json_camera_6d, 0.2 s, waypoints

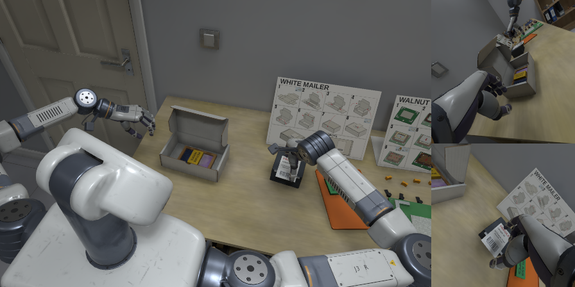R 237 70 1016, -1 69 72, 1 -72 69, 56, tips 15 -2 125, 15 95 125, 6 43 74, -10 41 66, -21 39 59. L -249 -34 1116, 36 62 70, -93 31 21, 30, tips 15 -24 124, 21 -69 126, 4 -70 125, -13 -70 122, -27 -72 109. Base. Camera 894, 2 -69 -72
{"right": {"position": [0.237, 0.070, 1.016], "rotation": [-1.000, -0.017, -0.004, 0.010, -0.723, 0.691], "gripper": 0.056, "thumb": [0.015, -0.002, 0.125], "index": [0.015, 0.095, 0.125], "middle": [0.006, 0.043, 0.074], "ring": [-0.010, 0.041, 0.066], "little": [-0.021, 0.039, 0.059]}, "left": {"position": [-0.249, -0.034, 1.116], "rotation": [0.088, 0.722, -0.687, -0.928, 0.310, 0.206], "gripper": 0.030, "thumb": [0.015, -0.024, 0.124], "index": [0.021, -0.069, 0.126], "middle": [0.004, -0.070, 0.125], "ring": [-0.013, -0.070, 0.122], "little": [-0.027, -0.072, 0.109]}, "base": [0.000, 0.000, 0.000]}

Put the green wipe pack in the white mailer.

{"right": {"position": [0.337, 0.071, 1.031], "rotation": [-1.000, -0.010, -0.007, 0.003, -0.724, 0.689], "gripper": 0.056, "thumb": [0.015, -0.002, 0.125], "index": [0.015, 0.095, 0.125], "middle": [0.006, 0.043, 0.074], "ring": [-0.010, 0.041, 0.066], "little": [-0.021, 0.039, 0.059]}, "left": {"position": [-0.249, -0.034, 1.117], "rotation": [0.089, 0.721, -0.687, -0.930, 0.308, 0.202], "gripper": 0.029, "thumb": [0.015, -0.024, 0.125], "index": [0.021, -0.069, 0.126], "middle": [0.004, -0.070, 0.126], "ring": [-0.013, -0.070, 0.122], "little": [-0.027, -0.072, 0.109]}, "base": [0.000, 0.000, 0.000]}
